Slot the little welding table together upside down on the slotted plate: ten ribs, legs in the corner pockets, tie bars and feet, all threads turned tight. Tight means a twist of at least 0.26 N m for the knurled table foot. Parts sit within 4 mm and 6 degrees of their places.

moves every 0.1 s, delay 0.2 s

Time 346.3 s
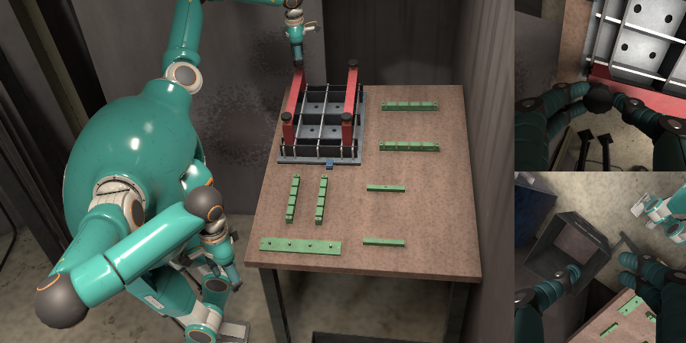C543 R446747437501600500449501586039t500471646i512527647m488527647e384695395 L498768662501600499491499400023t500520645i512481646m488480646e425692660

L499500500499555500500t500480492i500516494m500516494
L499500500500555500500t500497499i500503499m500503499
L499500501500547500500t500501500i500499500m500499500
L500501501500525500500t500502500i500498500m500498500
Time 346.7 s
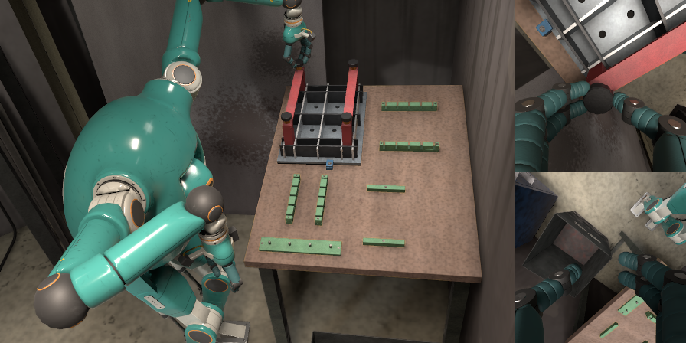C543 R446747437501600500449501586039t500471646i512527647m488527647e384695395 L498768662501600499420500440023t500521645i512481646m488479646e424693660

L500501500500497500500t500503500i500497500m500497500
L500500499500469500500t500503500m500497500
L501500500500452500500i500497500m500497500
L501500500500446501500t500501500
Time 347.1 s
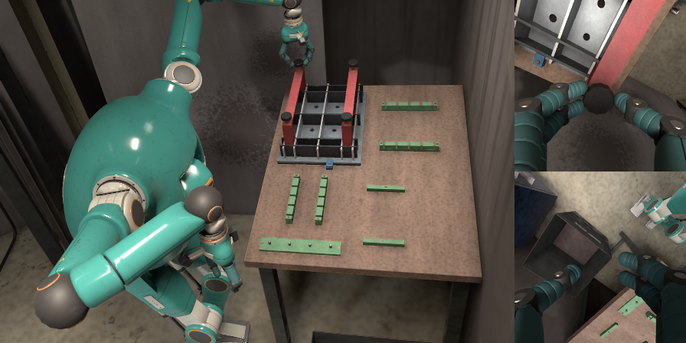C543 R446747437501600500449501586039t500471646i512527647m488527647e384695395 L497768662501600499404501473029t500524645i512478646m488477646e424693660

L501500500500445500500i500497500m500500501e501502500
L500500500500444500500t500501500
L500500500500444500500m500500501
L501499500500444500500t500501500
